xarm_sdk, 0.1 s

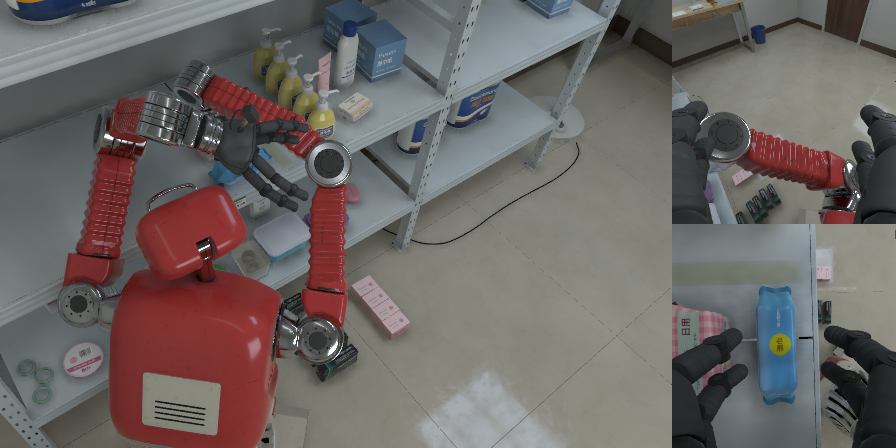R 578 21 899, 26 -30 -92, -71 -70 2, 70, tips 18 -43 146, 18 43 147, -18 43 147, -18 -43 146. L 273 -162 1167, 18 -88 -43, -98 -15 -11, 126, tips 18 74 147, 18 -74 147, -18 -74 147, -18 74 147. Camera -459 -259 1913, 64 1 -77, 12 -99 9
right.set_servo_cartesian([578.2, 21.2, 899.1, 178.5, -23.2, -44.9])
right.set_gripper_position(472)
right.move_thumb(18.4, -43.2, 146.3)
right.move_index(18.4, 42.7, 147.0)
right.move_middle(-18.4, 42.7, 147.0)
right.move_ring(-18.4, -42.9, 146.4)
left.set_servo_cartesian([273.0, -161.6, 1166.8, -165.8, -63.5, -94.1])
left.set_gripper_position(850)
left.move_thumb(18.4, 74.0, 146.6)
left.move_index(18.4, -74.0, 146.6)
left.move_middle(-18.4, -74.1, 146.5)
left.move_ring(-18.4, 74.1, 146.5)

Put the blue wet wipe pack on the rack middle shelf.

right.set_servo_cartesian([572.5, 11.7, 926.3, 178.5, -23.4, -44.9])
right.set_gripper_position(471)
right.move_thumb(18.4, -42.5, 146.6)
right.move_index(18.4, 43.1, 147.0)
right.move_middle(-18.4, 43.0, 147.1)
right.move_ring(-18.4, -42.6, 146.6)
left.set_servo_cartesian([273.0, -161.8, 1166.8, -165.8, -63.4, -94.0])
